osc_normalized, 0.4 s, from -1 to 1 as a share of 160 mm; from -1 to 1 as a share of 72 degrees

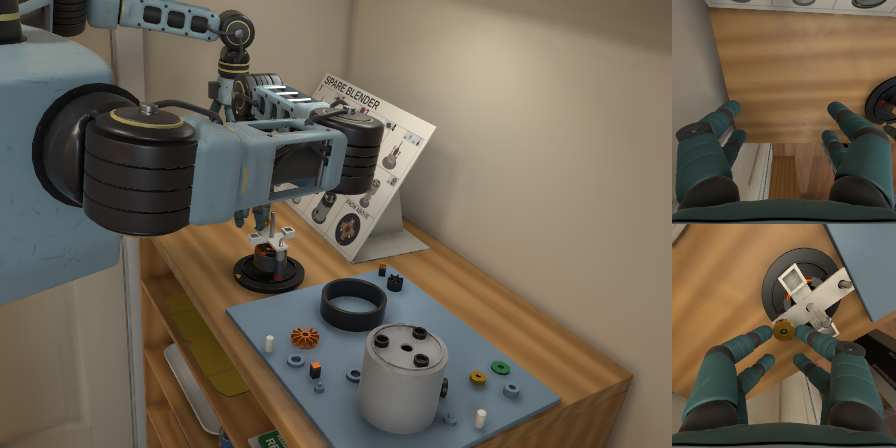R 469 41 99, 0 -1 -100, -82 -57 1, 22, tips 18 -19 131, 19 19 131, -19 18 131, -19 -18 131. L 584 235 160, 0 -1 -100, -31 -95 1, 91, tips 18 53 131, 19 -54 131, -19 -53 131, -19 53 131. Base. Camera -208 -672 577, 71 55 -44, 65 -75 10

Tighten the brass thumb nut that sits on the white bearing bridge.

[-0.003, -0.002, -0.003, -0.001, -0.002, 0.021, 0.62, 0.000, 0.000, 0.000, 0.000, 0.000, 0.000, 0.000, 0.000, 0.000, 0.000, 0.000, 0.000, 0.000, 0.000, 0.000, 0.000, 0.000, 0.000, -0.63, 0.000, 0.000, 0.000, 0.000, 0.000, 0.000, 0.000, 0.000, 0.000, 0.000, 0.000, 0.000, 0.000, 0.000, 0.000]
